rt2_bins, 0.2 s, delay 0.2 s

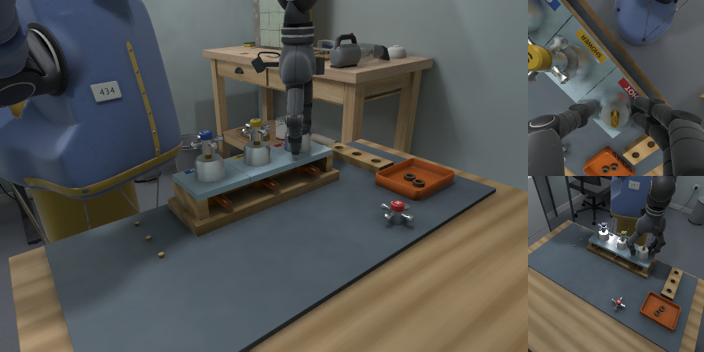R 631 28 925, 0 0 -100, -38 92 0, 61, tips 0 -44 176, 15 39 178, -15 39 178. Camera 941 -592 1165, -48 76 -43, 85 52 -3

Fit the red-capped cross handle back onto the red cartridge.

0 128 128 141 128 128 128 151 128 128 128 128 128 128 128 128 128
